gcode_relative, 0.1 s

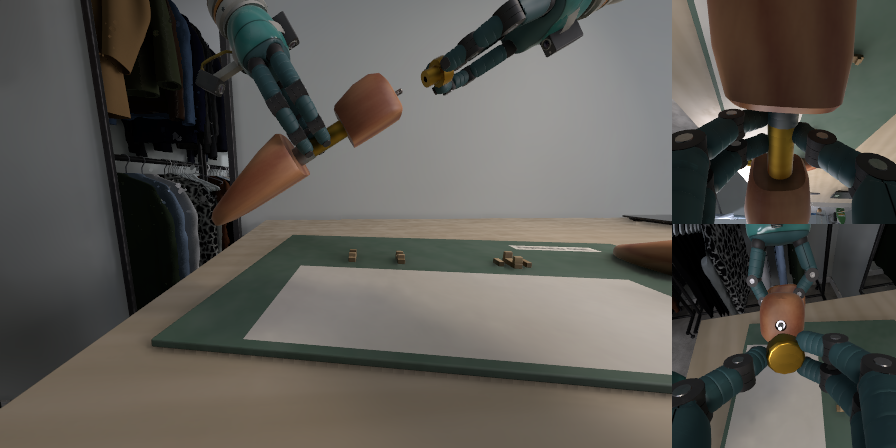R 494 -125 267, 1 87 -50, 100 -5 -6, 19, tips 0 -19 145, 12 17 146, -12 17 147. L 499 26 189, -3 -51 -86, 100 -5 0, 13, tips 0 13 144, 12 -18 146, -12 -16 146. Base. Head 0 10. Camera 184 0 144, 98 0 -18, 0 -100 0

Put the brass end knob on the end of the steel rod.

T1 G91 G1 X-0.5 Y2.8 Z-1.3 A0.0 B0.0 C0.0 S4.3
T2 G91 G1 X0.0 Y0.0 Z0.0 A0.0 B0.0 C0.0 S0.0
